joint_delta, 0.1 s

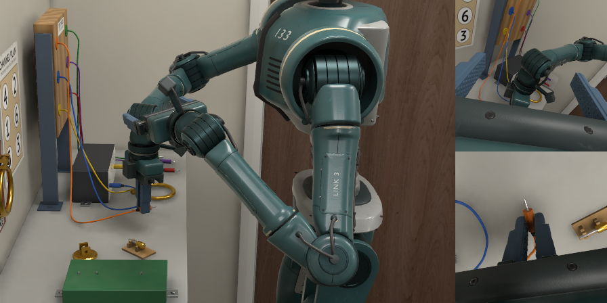R joints 61 27 -86 102 -118 85 47, 399 -67 57, 1 2 -100, -46 89 1, 11. L joints -2 30 -1 140 -96 54 -23, 364 84 329, 42 -90 -7, -89 -43 17, 110. Torso joints 508. Base. Camera 307 1507 763, -6 -94 -34, -100 5 4

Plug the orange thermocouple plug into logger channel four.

R541558487540541491266489 L500500500500499500501500 B500500500
